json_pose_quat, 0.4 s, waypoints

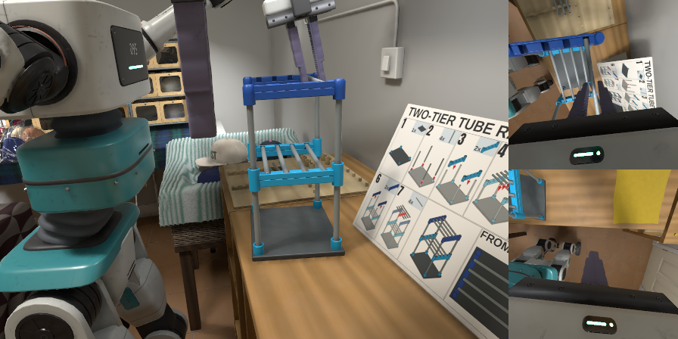R 299 -366 342, 0 -1 -100, 0 -100 1, 0. L 493 21 344, 20 -2 -98, 98 -3 20, 22. Base. Camera 333 -706 406, 4 95 -32, 100 -6 -6
{"right": {"position": [0.299, -0.366, 0.342], "rotation": [0.003, 1.000, 0.002, 0.000], "gripper": 0.000}, "left": {"position": [0.493, 0.021, 0.344], "rotation": [0.075, 0.716, 0.691, 0.066], "gripper": 0.022}, "base": [0.000, 0.000, 0.000]}

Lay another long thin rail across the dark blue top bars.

{"right": {"position": [0.299, -0.366, 0.341]}, "left": {"position": [0.491, 0.035, 0.402], "rotation": [0.072, 0.716, 0.691, 0.066], "gripper": 0.019}}
